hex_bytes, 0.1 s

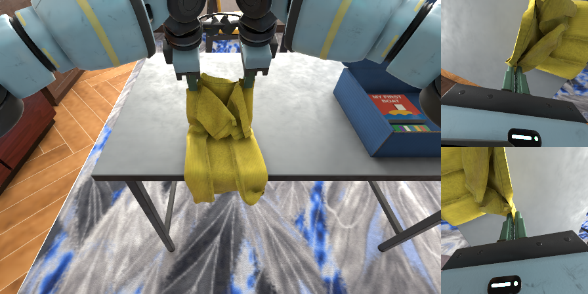R 67 286 463, 0 96 27, -8 -27 96, 5. L -66 288 453, 0 96 27, 7 27 -96, 4. Base. Head 0 49. Camera 422, 0 75 66, 100 0 0

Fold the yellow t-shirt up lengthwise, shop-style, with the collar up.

800800800800800800F9E800800800800800800FA6919816800800800
